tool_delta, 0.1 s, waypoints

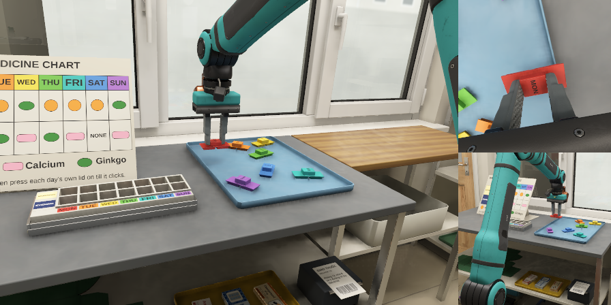R -24 255 810, 0 100 0, -94 0 -33, 29. Camera 331, 2 34 94, 100 -5 0

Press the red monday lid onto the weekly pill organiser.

R540579495500500548491
